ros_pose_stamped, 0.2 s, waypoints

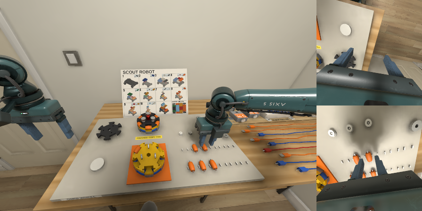R 395 -227 61, 0 0 -100, 1 -100 0, 32. L 386 323 158, 0 0 -100, 0 100 0, 90. Base. Head -4 32. Camera 118 -6 426, 84 -6 -53, -7 -100 0
right_pose: {position: {x: 0.3951, y: -0.2268, z: 0.0606}, orientation: {x: 1.000, y: 0.005, z: 0.001, w: 0.002}}
right_gripper: {position: 0.0325}
left_pose: {position: {x: 0.3857, y: 0.3225, z: 0.1579}, orientation: {x: 0.002, y: -1.000, z: 0.000, w: 0.000}}
left_gripper: {position: 0.0896}
base: {forward: 0.0000, left: 0.0000, turn_left: 0.000}
head: {pan: -0.069, tilt: 0.561}

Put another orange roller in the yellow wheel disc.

right_pose: {position: {x: 0.3971, y: -0.2270, z: 0.0386}, orientation: {x: 1.000, y: 0.006, z: 0.000, w: 0.002}}
left_pose: {position: {x: 0.3851, y: 0.3221, z: 0.1574}, orientation: {x: 0.001, y: -1.000, z: -0.002, w: 0.000}}
base: {forward: -0.0005, left: 0.0001, turn_left: 0.000}
head: {pan: -0.067, tilt: 0.564}
